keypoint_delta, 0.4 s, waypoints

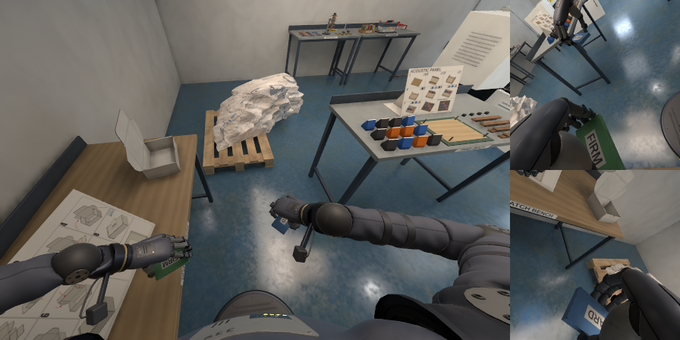R 97 542 253, 8 98 16, -77 -5 64, 49, tips 15 14 124, 21 78 125, 4 79 125, -13 73 122, -27 75 109. L -251 567 129, 2 100 2, -86 3 -51, 96, tips 16 10 124, 21 -101 126, 4 -100 126, -12 -99 121, -28 -96 107. Base. Head -6 49. Camera 1514, 0 75 66, 100 0 0

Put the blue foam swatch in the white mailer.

R500500501497501503504501497t500502500i500499500m500499499r500500500l500501500 L500500501504501503496501498t500498500i500501501m500500500r500501500l500500499 B602500500 E501500
